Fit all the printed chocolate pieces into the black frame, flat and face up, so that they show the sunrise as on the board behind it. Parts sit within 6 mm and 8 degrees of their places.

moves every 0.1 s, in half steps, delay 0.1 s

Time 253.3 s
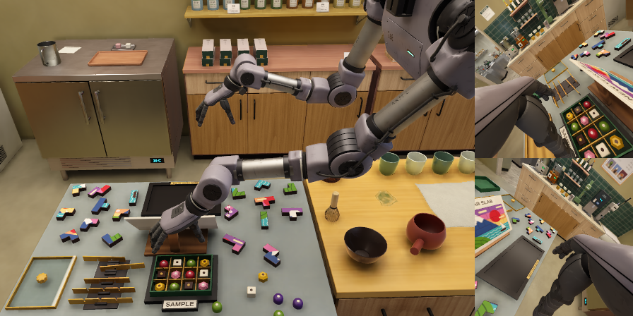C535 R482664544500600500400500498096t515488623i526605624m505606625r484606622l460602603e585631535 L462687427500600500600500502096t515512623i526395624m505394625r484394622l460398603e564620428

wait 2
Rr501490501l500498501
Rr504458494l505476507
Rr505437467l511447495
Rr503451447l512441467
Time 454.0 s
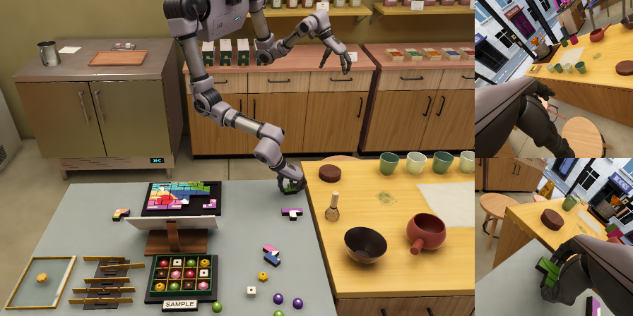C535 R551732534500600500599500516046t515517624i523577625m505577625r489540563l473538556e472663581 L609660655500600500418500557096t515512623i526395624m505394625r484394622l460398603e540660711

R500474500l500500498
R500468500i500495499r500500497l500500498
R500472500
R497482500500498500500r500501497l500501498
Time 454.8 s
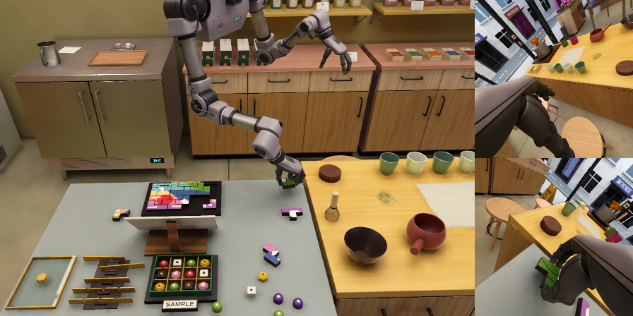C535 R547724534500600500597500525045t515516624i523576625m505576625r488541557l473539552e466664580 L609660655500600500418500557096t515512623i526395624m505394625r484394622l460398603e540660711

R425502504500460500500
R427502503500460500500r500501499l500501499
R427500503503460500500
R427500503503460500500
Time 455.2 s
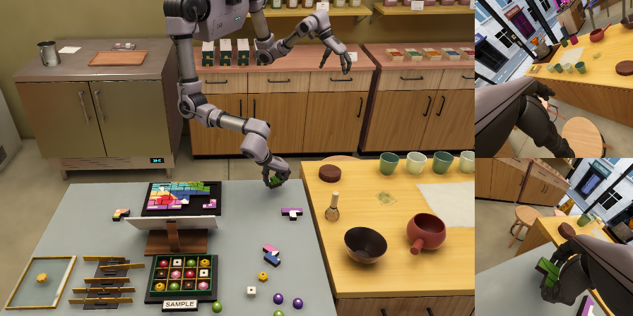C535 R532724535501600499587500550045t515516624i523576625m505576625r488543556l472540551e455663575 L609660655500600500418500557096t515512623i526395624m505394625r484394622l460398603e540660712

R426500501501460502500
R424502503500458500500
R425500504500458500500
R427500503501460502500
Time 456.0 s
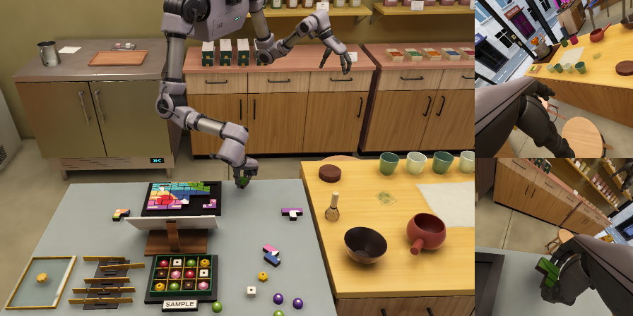C535 R502723536500600500545500589045t515516624i523576625m505576625r488543556l472540551e437659567 L609660655500600500418500557096t515512623i526395624m505394625r484394622l460398603e540660712

R424502503501460502500
R427500503501460502500
R428500505500460500500
R428502505500462500500
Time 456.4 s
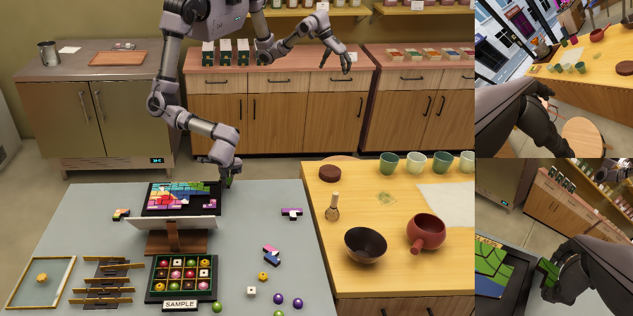C535 R487724537501600500518500598045t515516624i523576625m505576625r488543556l472540551e429657566 L609660655500600500418500557096t515512623i526395624m505394625r484394622l460398603e540660712

R444506502501470502500
R463512501501480502500
R483510501500490500500
hold
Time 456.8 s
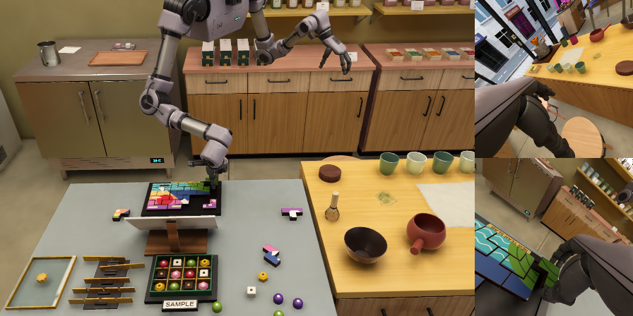C535 R476725537501600500499500600045t515516624i523576625m505576625r488543556l472540551e425656566 L609660655500600500418500557096t515512623i526395624m505394625r484394622l460398603e540660711

R500500500
R502500499500500503500
Rt502510499
R501500502500500500500
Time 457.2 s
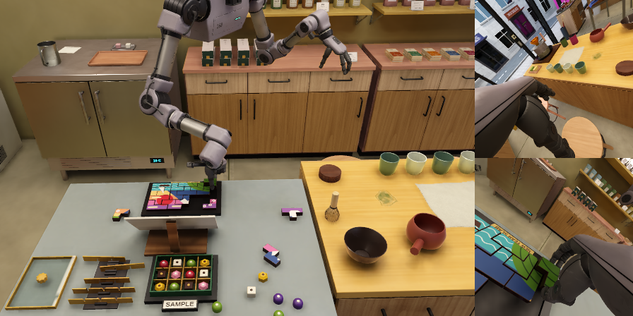C535 R476726537500600500498500600045t515516624i523576625m505576625r488543556l472540551e426656566 L609660655500600500418500557096t515512623i526395624m505394625r484394622l460398603e540660711

hold
hold
hold
hold
hold
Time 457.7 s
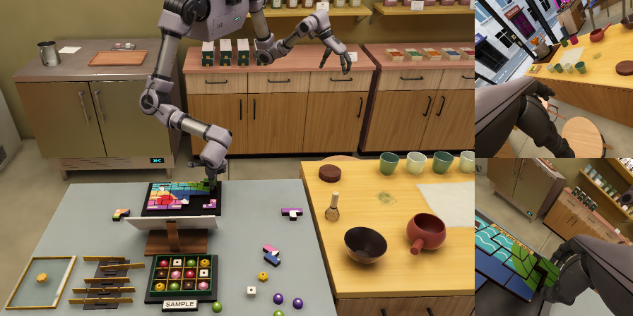C535 R476726537500600500498500600045t516516624i523576625m505576625r488543556l472540551e426656566 L609660655500600500418500557096t515512623i526395624m505394625r484394622l460398603e540660711

R498502501
hold
R500504500
R500504500
R500504500
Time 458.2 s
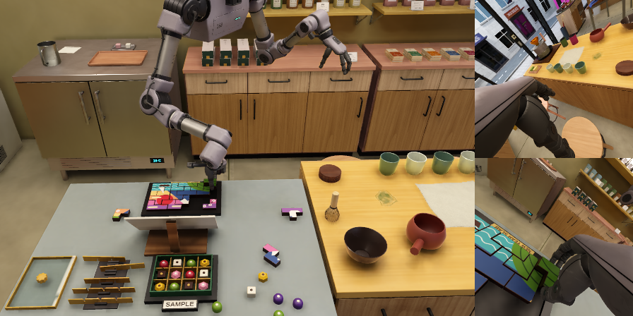C535 R476726538500600500498500600045t516516624i523576625m505576625r488543556l472540551e426656567 L609660655500600500418500557096t515512623i526395624m505394625r484394622l460398603e540660711

R500504500
R500504500t500510499m500496499
R503506500
R500510500
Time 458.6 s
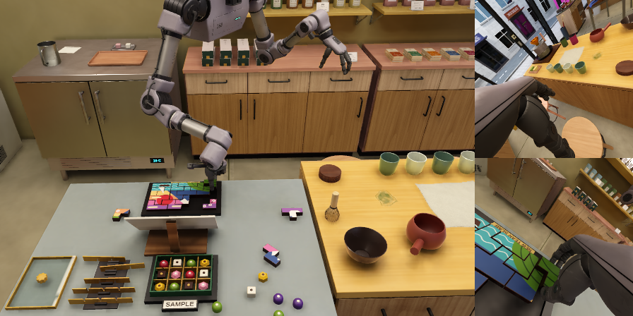C535 R476727538500600500498500600045t515516624i523576625m505576625r488543556l472540551e427656567 L609660655500600500418500557096t515512623i526395624m505394625r484394622l460398603e540660711

R500512500
R500512500
R500510500
hold
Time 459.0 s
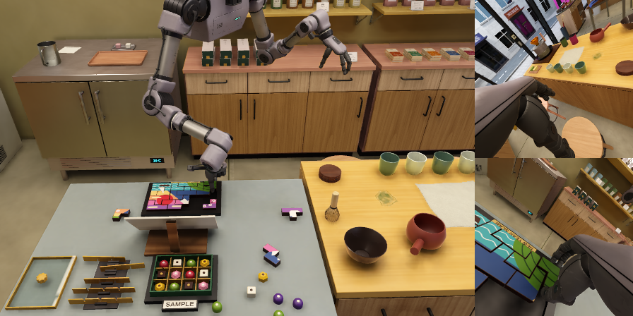C535 R476730538500600500498500600045t515516624i523576625m505576625r488543556l472540551e428657568 L609660655500600500418500557096t515512623i526395624m505394625r484394622l460398603e540660711

R500502500
hold
hold
Rt500505500i500498500m500498500
R500502500t501500500i500499500m500499500
